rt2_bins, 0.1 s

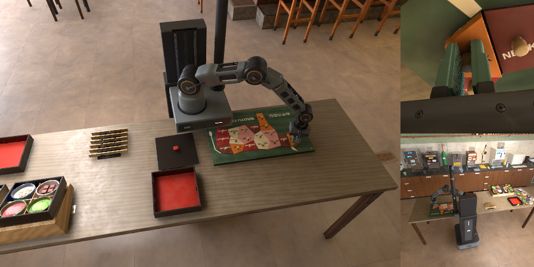R 307 518 35, 7 1 -100, -33 -94 -3, 12. Base. Camera 1076 -150 1148, -63 12 -77, 19 98 0

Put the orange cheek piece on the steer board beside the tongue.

0 127 127 128 128 128 128 254 128 128 128
